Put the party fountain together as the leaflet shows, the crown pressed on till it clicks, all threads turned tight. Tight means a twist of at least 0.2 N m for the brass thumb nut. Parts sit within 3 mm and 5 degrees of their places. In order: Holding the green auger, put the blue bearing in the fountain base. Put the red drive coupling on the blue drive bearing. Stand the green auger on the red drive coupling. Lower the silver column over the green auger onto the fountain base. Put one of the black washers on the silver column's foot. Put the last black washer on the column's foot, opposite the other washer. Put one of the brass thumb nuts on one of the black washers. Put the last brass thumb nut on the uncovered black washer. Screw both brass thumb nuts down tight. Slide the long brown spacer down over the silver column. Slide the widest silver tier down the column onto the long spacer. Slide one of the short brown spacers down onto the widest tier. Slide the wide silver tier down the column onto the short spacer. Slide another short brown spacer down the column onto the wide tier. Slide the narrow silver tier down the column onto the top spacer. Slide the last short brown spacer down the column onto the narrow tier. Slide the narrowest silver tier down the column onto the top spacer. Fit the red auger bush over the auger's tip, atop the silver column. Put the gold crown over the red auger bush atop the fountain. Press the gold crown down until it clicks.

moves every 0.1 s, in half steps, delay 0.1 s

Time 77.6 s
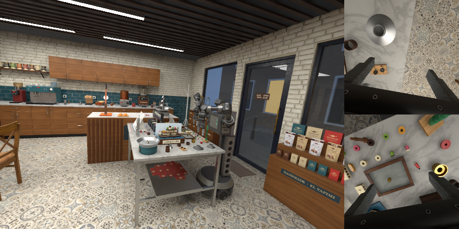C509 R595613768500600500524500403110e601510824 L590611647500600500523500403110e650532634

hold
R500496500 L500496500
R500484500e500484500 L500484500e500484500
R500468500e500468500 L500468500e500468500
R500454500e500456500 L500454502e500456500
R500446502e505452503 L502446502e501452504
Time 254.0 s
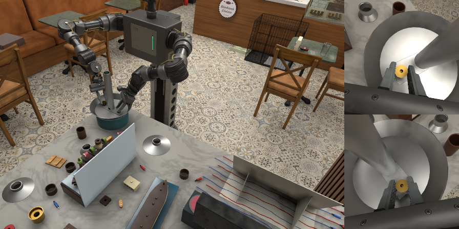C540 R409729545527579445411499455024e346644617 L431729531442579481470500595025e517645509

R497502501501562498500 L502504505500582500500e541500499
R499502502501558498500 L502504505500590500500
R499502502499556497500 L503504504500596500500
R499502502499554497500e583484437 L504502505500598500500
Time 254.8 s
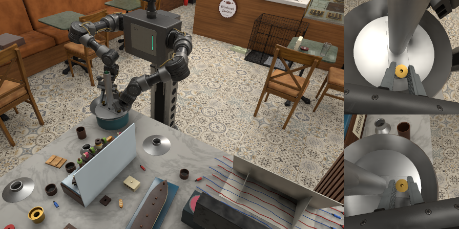C540 R407729545477579443407500536024e373639595 L432729533463579550580500560025e513641509

R501500503498524499500 L501500498500532500500
hold
hold
hold
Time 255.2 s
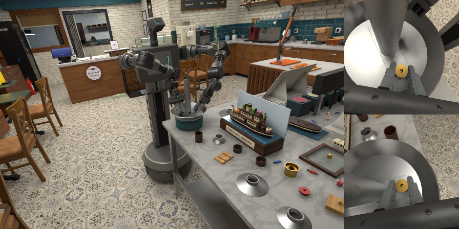C527 R502642535524578443408500461024e452549542 L526642550440579515525500597024e584551595

R500500504502498500510 L502500498500498498510
R500500504502494500509 L502502498500492498509
R500500502500474500500 L502502498500462498500
R502500500500454500500 L500502496500430500500e569522566
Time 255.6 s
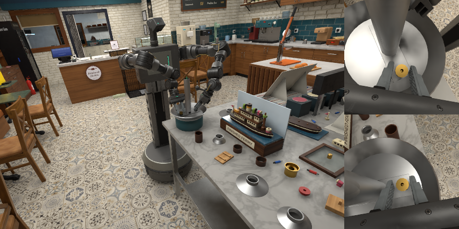C527 R502642536526579444409500458033e451549542 L526642549440579513520500598033e584551595

R502500502500444500500 L501500496500410500500
R502498504500444500500e404506456 L500498496498404500500
R500500504500444500500 L501498496498400500500
R500500504502444500500 L503498494498400500500
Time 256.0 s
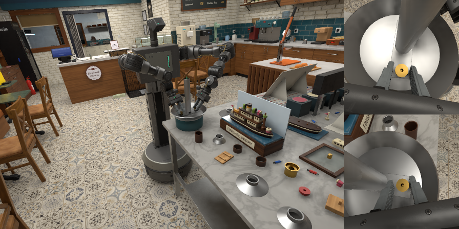C527 R503642536544579457431499428033e435549533 L526642549444579475459500591033e598556609

R500500504502442498500 L505500493500406500500
R502498502502440498500e411514479 L503500494500412500500e485502476
R502498502500434498500 L503500496500420500500
R500498504500428498500 L503498496500430498500
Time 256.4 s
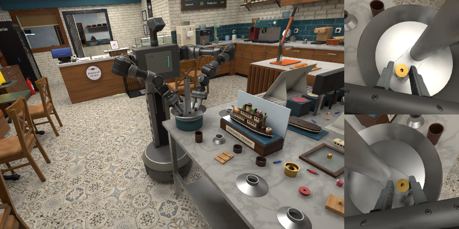C527 R503642537557579479465500406033e417552528 L527642548470579447412499548033e600560612

R499500504500418500500 L506502499500436498500
R499500504502412500500 L504500498500444498500e424468421
R499500504502406500500 L504500498500446498500
R499500506500404500500e545484506 L506500497500448498500e391454415
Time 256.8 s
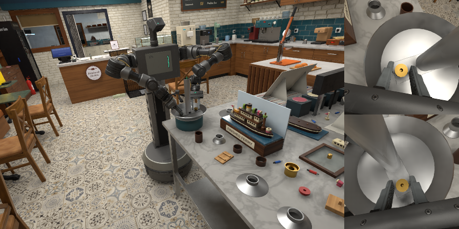C527 R503642538559579513522500402033e408553526 L528642547495579439400499508033e589556599

R497500506500406500500 L506500499500446498500
R497498506500410500500e580498514 L508500499500448498500
R497498506502426500500 L506498499500454498500
R499498506502444500481 L504498500500464498481e415476464
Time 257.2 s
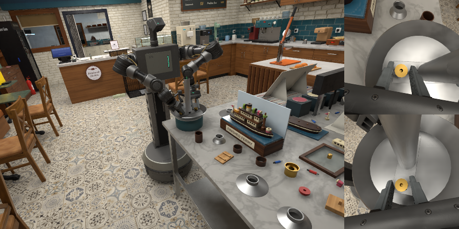C527 R502642538540579546576500435033e420551528 L528642547516579441404499473033e567548583

R499500504500470500500
R500500502500496500500 L502500500502496498500
R500502500500534500500 L500500500502520500500
R504500498500568500500 L498502500502540500500
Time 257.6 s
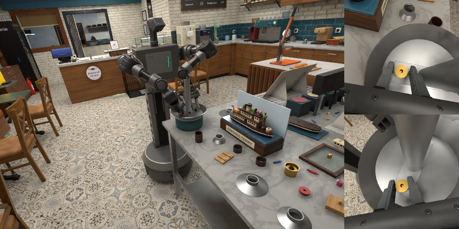C527 R502642539532579552585500447025e428552531 L528642547523579443407500463033e556546579

R504500498500586500500 L498502500500550502500e614522556
R503500496500594500500 L498502500500552502500
R501500496502596502500 L496500500500554502500
R501500496502596500500 L498500500500554502500
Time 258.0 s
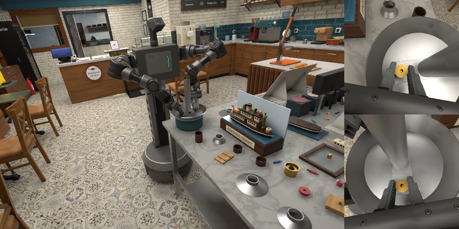C527 R503642538556579524540499408025e410555527 L528642547503579439400501496024e576549589

R500500496502590500500 L498502500500554502500
R500500496502584500500 L498502502500558502500e574530573
R500500498502576500500 L498500502500564502500
R498500498502568500500 L496500502500572500500
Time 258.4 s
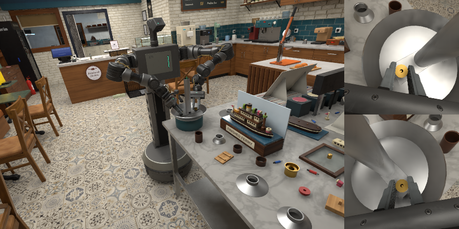C527 R503642537560579486479499402025e407559526 L527642547478579443407500536024e595557605

R496500499502562500500e576484511 L496500502500582500500
R498502500502558500500 L497500504500590500500
R498502500502556498500 L499500504500596500500e490482487
R496502500502554498500 L499500506500598500500
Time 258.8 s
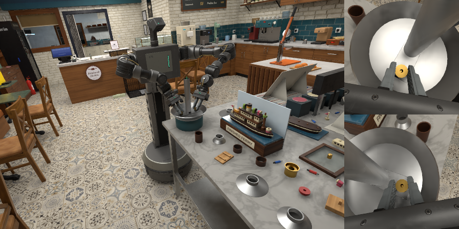C527 R503642536549579463440499420025e422556528 L526642548450579464442500582024e600558613

R496502500502556500500e604484539 L499500506500596500500
R496500500502556500500e607472549 L500500504500592500500
R496500500500550500500e597470552 L502498504500576500500
R496500502500538500510e574468547 L502498502500556500510
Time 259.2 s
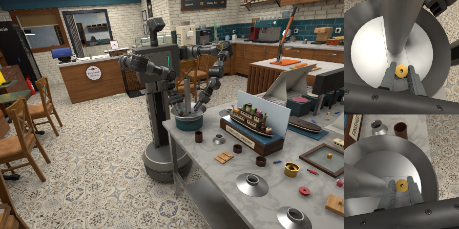C527 R502642536532579448414500448025e442552536 L526642549439579503505500600024e592553602

R498500502500522500508 L502498500500532500509
R498500502500504500500 L502498500500504500500
R500500502500478500500 L500500498500464500500
R502500502500454500500 L500502496502430500500e568522564
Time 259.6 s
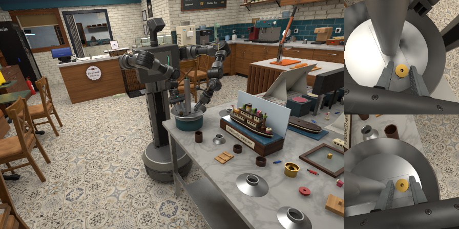C527 R502642536526579444409500458033e452548542 L526642549440579512520500598033e584551595

R502500504500442500500 L501502496502408500500
R502498504502442498500 L501498494500402500500
R500498504502444498500 L499498494498402498500
R500498502500444498500e401512466 L501498494498402498500e524518531
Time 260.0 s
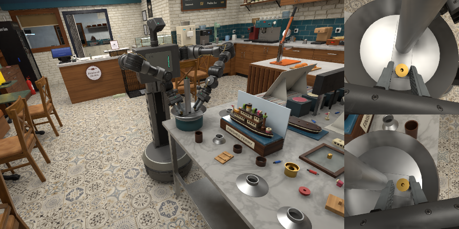C527 R503642536544579458431500427033e436549534 L527642548444579475459500591033e598556609

R500500502500444500500 L503500496500406500500
R502500502500440500500 L505500495500412500500
R502500504502434498500 L505500495500422500500e469492458
R500498504502428498500 L503500496498430500500
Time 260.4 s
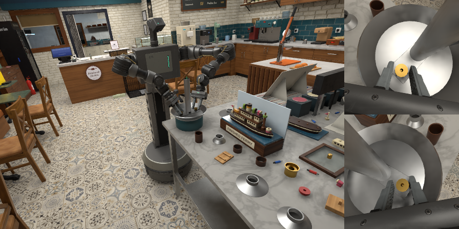C527 R503642537557579479466499406033e418551528 L527642548470579447412500548033e600559611

R499498504502420498500 L504500498500438498500
R501498506500412498500e482494498 L504500500500442498500
R501500506500406500500 L506500497500446498500
R499500504500404500500 L506500497500448498500
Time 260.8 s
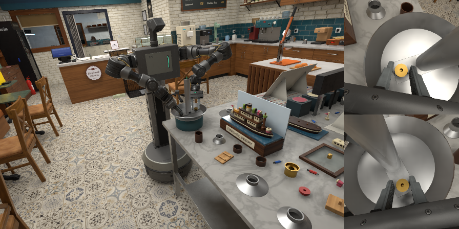C527 R503642538560579513522500402033e408553527 L528642548495579439400500507033e588555598

R497500504500406500500e560502509 L506500499500446498500
R497498506502410500500 L506498497500448498500
R495498507502426500500 L504498498500454498500e397476448
R497496504500444500500e564502516 L504498500500464498500
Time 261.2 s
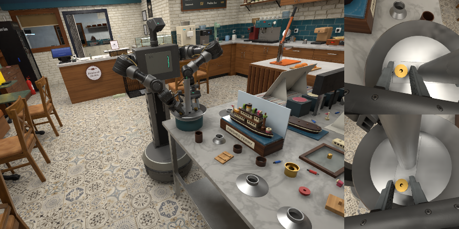C527 R502642538540579547576500435033e420552528 L528642547516579441404499473033e567548583

R499498504500470500500 L504500501500480498500
L502500502
L502500500502498500500
L500500500
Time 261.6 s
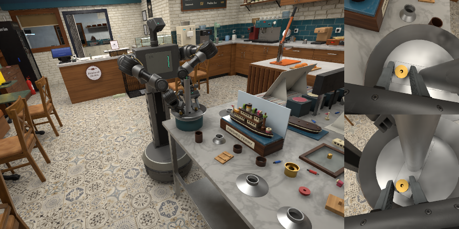C527 R502642539531579554587500450033e428552530 L529642547524579443408500461033e557546579

hold
hold
R500500500500500500481 L500500500500500500481
R500502500500506500500 L500500500500504500500
R502502500500536500500 L498502500500522500500
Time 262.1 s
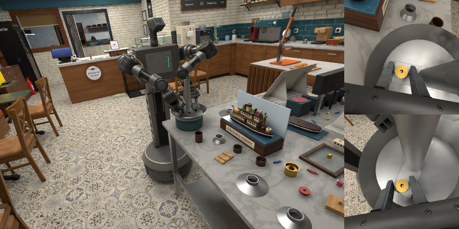C527 R502642539531579554587500450033e428552530 L529642547524579444408500461033e557546579

R504502500500566500500 L496502500500542500500
R504502498500586500500 L496502502500550500500e610520557
R504502498500592500500 L496504502502552502500
R503502496500594500500 L496504502502552500500
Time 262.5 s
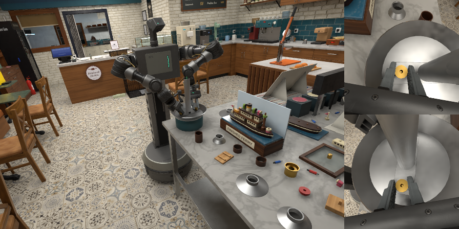C527 R502642538549579537561500421025e414555527 L528642547511579439401500483025e571549586

R501502496502594500500e463518497 L496504502502552500500
R501502496502590500500 L497504504502556500500
R500502496502584500500 L497504504502558502500
R500502498502576500500 L497504504500566502500e559520567
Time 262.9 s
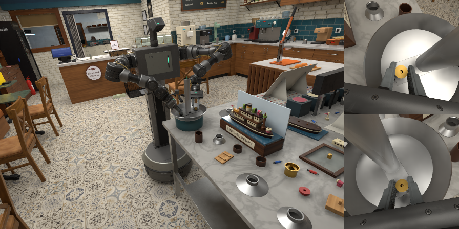C527 R503642537561579500501499400025e405559526 L527642547488579440402500519025e591556601

R500502498502570500500 L499502504500572500500
R498502498502562500500 L499502506500582500500
R498502500502558500500e589482517 L499502506502590498500
R498502500502554500500 L499502506500596498500
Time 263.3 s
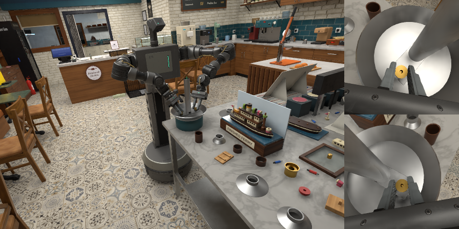C527 R503642536554579470452499412025e417558527 L526642547460579453424499565024e601559613

R498502500502554500500 L501502506500598498500
R498502500502556500500 L501502506500596498500
R496502500502556500500e609476549 L503502506500594498500e432464422
R496502500500550500500e597464552 L504502503500578500500
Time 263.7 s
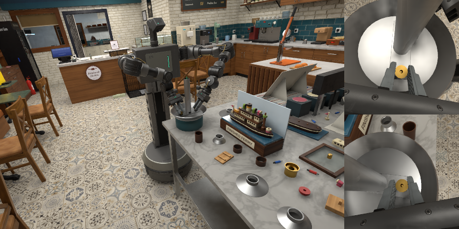C527 R502642536539579452423500437025e436555533 L526642549439579489481500598024e595555606

R498500502500540500510e576468547 L504500501500558500510
R498500502500522500508 L504500500498530498509
R500502502500504500500 L504502498500504498500
R500500502500476500500e469496482 L504502498500464498500
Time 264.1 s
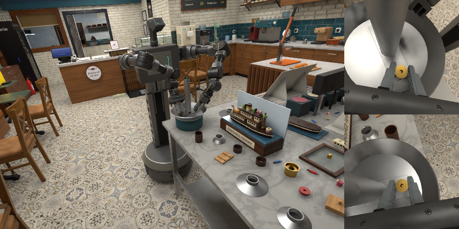C527 R502642536525579444408500460032e451549542 L526642550440579515524500597027e584551595

R500500502500454500500 L500502498500430500500
R500500502502444500500 L500500496500410500500
R502500504502442500500e397506452 L499498494500402500500
R502500502500444500500 L501498494500402500500
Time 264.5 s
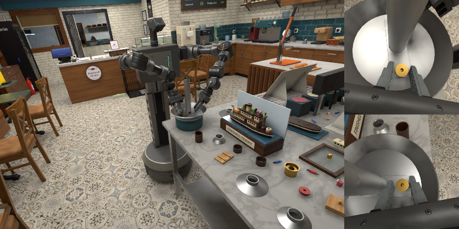C527 R502642536538579452421500438033e440549535 L526642549439579490484500599033e595555605

R500500502500444500500 L503500496498402500500e524518533
R500500504502442498500 L503500496498406498500
R500498504502440498500 L503500496500412498500
R500498502500434498500 L503500496500422500500
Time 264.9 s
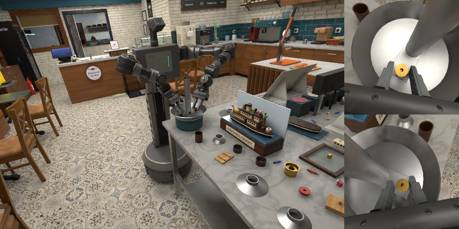C527 R503642537553579470451500413033e421552529 L527642548459579454425500566033e601559613

R500500504500428498500 L505500495500430500500
R503500506502418498500e457502495 L506500497500436500500
R501500506502412500500 L504500498500442498500e419464415
R499498504500406500500 L504500498500446498500
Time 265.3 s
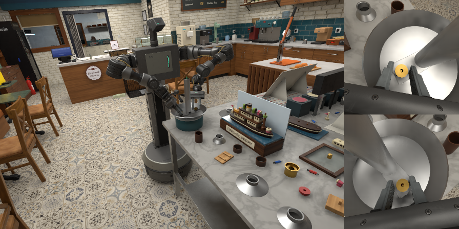C527 R503642538561579499498500400033e408554526 L528642547486579440402499521033e593558603

R497500506500404500500 L504500500500448498500
R497500504500406500500 L506498499500448498500
R497498504500412500500e580498514 L506498499500448498500e378462431
R499498504500426500500 L506498497500454498500
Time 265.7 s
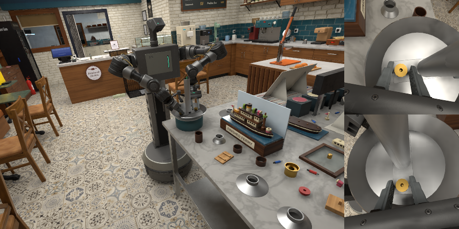C527 R502642538549579536560500420033e415552527 L528642548508579439401499485033e573550587

R499498506502444500481 L506498499500464498481e411472463
R499500504500470500500 L504500500502480498500
R500500502500496500500 L502500500502496498500
R500502502500534500500 L500502500502520500500
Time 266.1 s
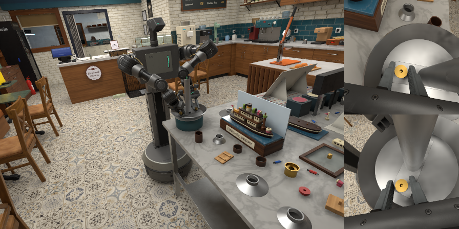C527 R502642539531579553586500450032e429551531 L529642547523579443408500462026e556545579

R504502498500566500500 L498502500502540500500
R504502498500586500500 L496502500500550500500
R504502498500592500500 L496504500500552500500
R503500496502596500500 L496504502502552500500e610534577
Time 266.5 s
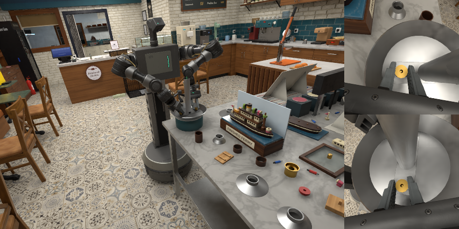C527 R503642538548579538562499422024e415554527 L528642547511579440401500483025e570548585

R501500496502594500500 L496504502502552500500
R501500496502590500500e498510498 L496504502502554500500
R500500496502584500500 L498504502502558500500
R500500498502578500500 L498504502502566500500
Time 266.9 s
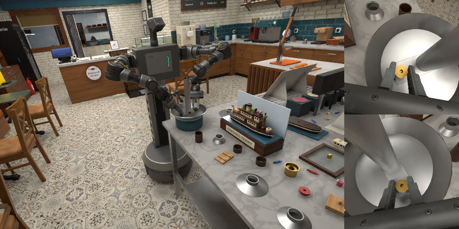C527 R503642537561579500501499400024e406558526 L527642547488579440402500519025e591555601

R498500498502568500500e562490508 L499504504500572500500
R498502498502562500500 L497504504500582500500e527502537
R498502500502558500500 L499504504500592500500
R498502500502556500500 L499504506502596500500
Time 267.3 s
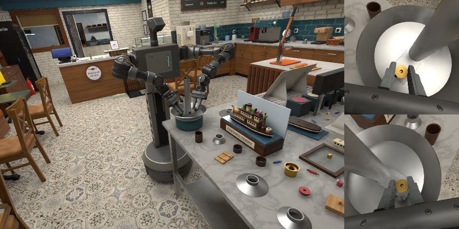C527 R503642536554579470452499412024e418556528 L527642548460579453423500564025e600558612

R498502500502554500500 L499504506500598498500
R496502500502554500500e602484540 L501502506500598498500
R496502500500556500500 L503502506500594498500e428468422
R496500500500550500500e593482549 L502502504500576498500
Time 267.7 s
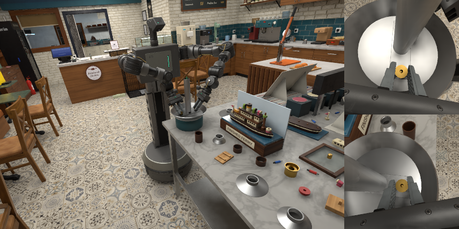C527 R502642536539579453422500437024e437553534 L526642549439579489482500598025e595555606

R496500502500540500500e574478543 L504502501500558498500e441486445
R498500502500522500500 L504500500500532498500
hold
hold
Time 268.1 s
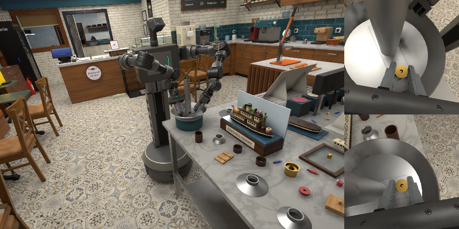C527 R502642535525579443408500460024e451549542 L526642550440579515524500597025e584551595

hold
R500500504500500500510 L504500498500498500510
R500500504502494500509 L504502498500490500509
R502500504502474500500 L501502496500462498500
R502500502500454500500e429494461 L501502496500430498500
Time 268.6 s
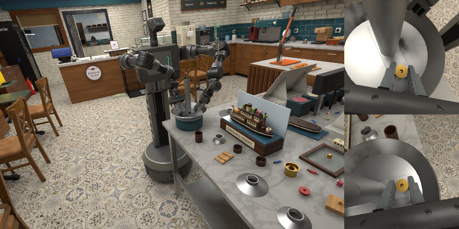C527 R502642536525579444409500460034e451549542 L526642549440579514523500597030e585551595

R500502502500444500500 L500500496500408500500
R500500504500442500500 L501498496500402500500
R500500504500444500500 L501498496500402500500
R500498502500444500500 L501498494500402500500
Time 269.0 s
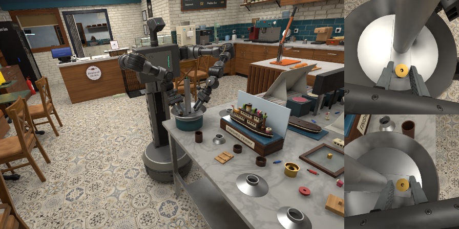C527 R502642536542579456428500431033e435550533 L526642549442579480467500594034e598558609

R500500502502442500500 L503500494500404500500e507514505
R502498502502440498500e415512480 L505500493498412498500
R502500504502434498500 L505500495498420498500
R502498504500426498500 L506500497500430500500
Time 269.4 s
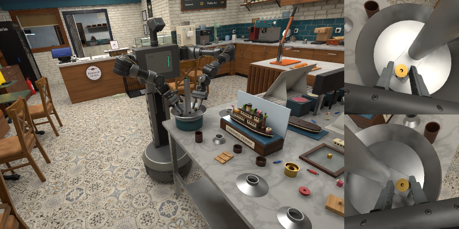C527 R503642537556579475460500408033e417553528 L527642548467579449416500554034e600561612

R500500504500418498500 L504500498500438500500
R499500504500412500500 L504502498500442498500e421466417
R499500504502408500500 L504500498500446498500
R499498506500404500500 L504500498500448498500
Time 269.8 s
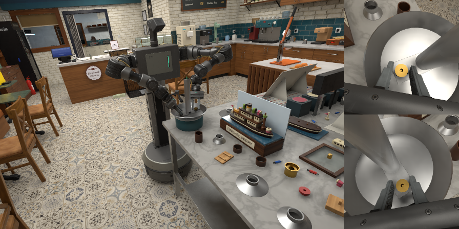C527 R503642538560579508514500401033e408554526 L528642548492579439401499512034e590558599

R497500506500406500500 L506500499500448498500e381460418
R497498506500410500500 L506500499500448498500
R497498504502426500500 L506498499500454498500e386460444
R497498504502444500481 L504498500500464498480e406460461
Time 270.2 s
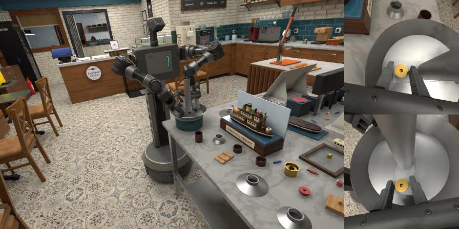C527 R502642538543579543571500430033e420551528 L528642547514579440403499477034e568550584

R499500504500470500500 L504498500502480498500
R499500504500496500500 L502500500502496500500
R502500500500534500500e452512486 L502500500502520500500
R504500500500568500500 L498502500500540500500
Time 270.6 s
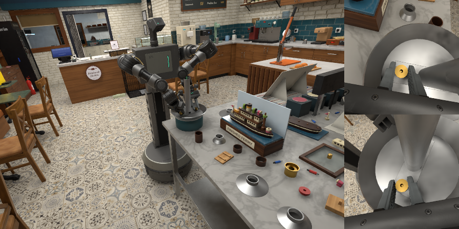C527 R502642539531579553586500449025e429551531 L529642547523579443408500462025e557545579

R504500498500588500500 L498502500500550500500
R504500498500592500500 L496502500500552500500e618528570
R503500496502594500500 L496502500500552502500
R501500496502594500500 L496502502502554502500
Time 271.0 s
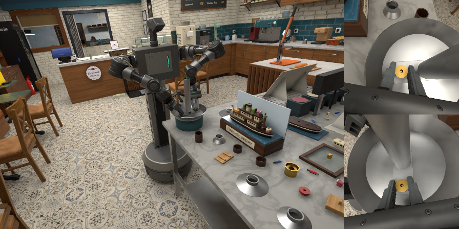C527 R503642538554579529548500412024e411555527 L528642547506579439400500492025e576549589

R501500496502590500500 L498502502502556502500
R500500496502584500500 L498502502500560502500
R500500498502576500500e545496504 L498502502500564502500e559522569
R500500498502570500500 L498502502500572500500
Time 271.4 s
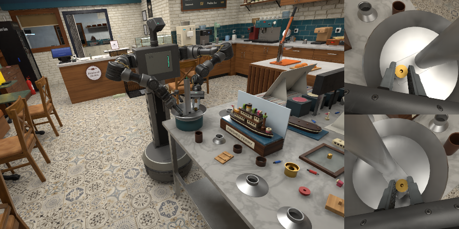C527 R503642537560579491486500401024e408558526 L527642547482579442405500530025e594557605

R498500498500562500500 L497502504500582500500
R498502500500558500500 L499502504500590500500
R498502500500556500500 L499502506500596500500e490482487
R498502500500554500500 L499502506500600500500
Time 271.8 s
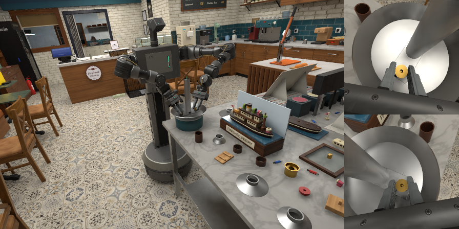C527 R503642536551579466444500417024e422555528 L526642548453579460435500576025e600558612

R498502500500554500500e606482541 L501502506500598500500
R496500500500556500500 L503502506500594500500
R496500500500550500500e593480549 L502500504500578500500e433484432
R498500500500540500510e574476545 L502500502500558498510
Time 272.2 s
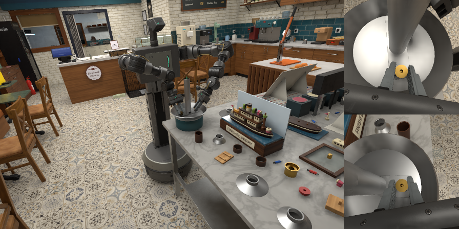C527 R502642536534579449417500445024e442552536 L526642549438579499498500600025e591553602

R498500502498522500509 L504500500498530498508
R500500502500504500500 L502500498498504500500
R500500500500476502500 L500502498500466500500
R502500500500454502500 L500502496500430500500
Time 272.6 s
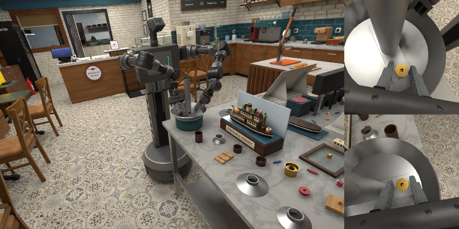C527 R502642536525579444408501460033e451549542 L526642549440579513522500597033e584551595

R500500502500442500500 L500500496500408500500
R500500504500442498500e395506453 L501498496500402500500
R500498504500444498500 L501498494500402500500
R502500504500444500500 L501500494500402500500
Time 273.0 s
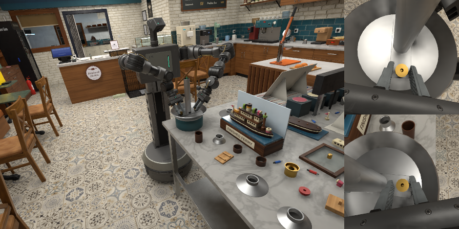C527 R502642536542579456428500431033e435550533 L526642549442579480467500594033e598557609

R502500504502442500500 L503498494498406500500
R502500502502440498500 L505498495498412498500
R502498502502434498500 L506500497500420498500e469496458
R500498504500428498500 L503500496500430500500
